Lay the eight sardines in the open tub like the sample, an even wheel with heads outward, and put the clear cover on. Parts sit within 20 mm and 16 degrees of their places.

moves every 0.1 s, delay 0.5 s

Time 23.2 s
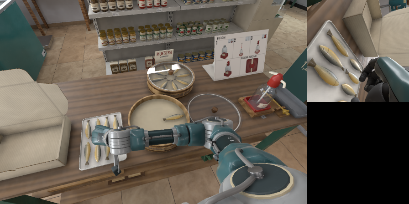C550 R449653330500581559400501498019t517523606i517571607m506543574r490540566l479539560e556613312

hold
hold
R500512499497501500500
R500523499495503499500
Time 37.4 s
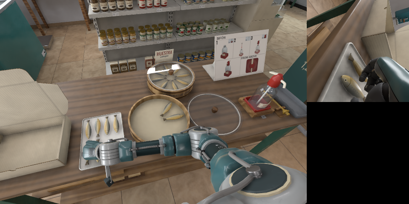C550 R438670321494585552401500490020t517522607i517571607m506543574r490540566l479539560e546620307

R500504498
Ri499503503
R500502498t500505499i500497502
R500500498500500500500
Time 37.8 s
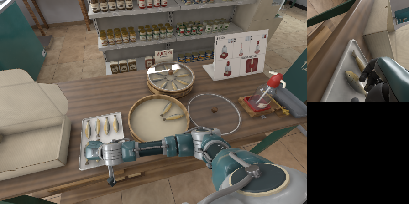C550 R439671322494585553401499490019t517522607i517570606m506543574r490540566l479539560e547620306

R500499499500500501500t500505500i500496501
Ri500495500
Ri500495500
Rt500502500i500495500
Rt500503500i500495501
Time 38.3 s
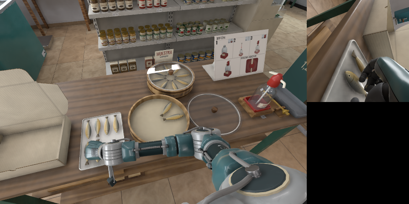C550 R439671322494585552401499490017t517523607i517569607m506543574r490540566l479539560e547620306

Rt500503500i500495501
Rt501503500i501495500
Rt501503500i501495500
Rt500503500i500495500
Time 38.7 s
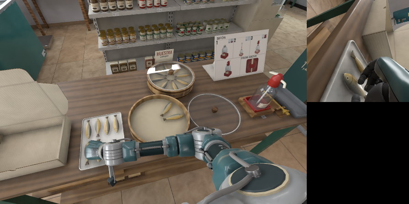C550 R439671322493585552401498490010t517528607i518564607m506543574r490540566l479539560e548620306

Rt500504499i500495500
Rt500499499i500499500
Rt500501499i500499499m500500499l500500499
Rt501504498i501496498m500500497r500500497l500500497
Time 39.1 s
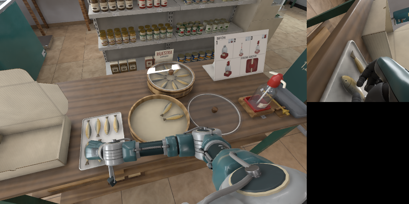C550 R439671322493585552401498490004t517532607i518558608m506543574r490540566l479539560e548620306

Rl501500497
Rt501505498i501496498m500500497r500500497
Rt500504499i500496499m500500497r500500497l501501498
Rt500504499m500500497l500500498
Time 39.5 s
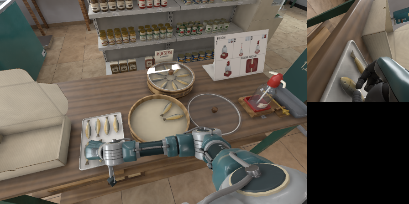C550 R439671322493585552401498490000t518534606i519554607m506543574r490540566l479539559e548620306

Rt500504499i501496499m500500497r500500497l500500498
Rt500505498i501496498m500500497r500500497l500500498
R500499499t500503499i500498499m500500499r500500499
R499498499t500496501i499507501m500500503r500500502l500500502
R499494500t499487501i497518501m500500506r500500504
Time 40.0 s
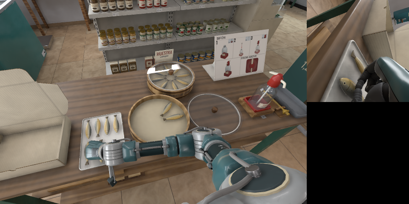C550 R439671322493585552401498490000t518539605i520550606m506543569r490540561l479540556e548620306

R498489500t499486500i497520501r500499504l500499505
R499481499t499488501m500501504r500500502
R499473499502500500500r500500502
R497473499504500499500m500500502l500500502
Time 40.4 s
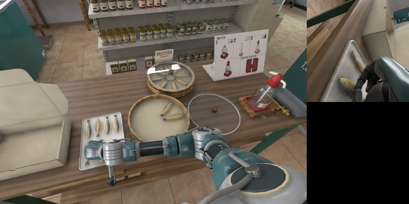C550 R440671322493585552401498490000t518539605i520550607m506543567r491540559l479540553e548620306

R492481498505500499500t500499500r499500502l500500501
R491490496e489498504
R494496497r500501501
hold
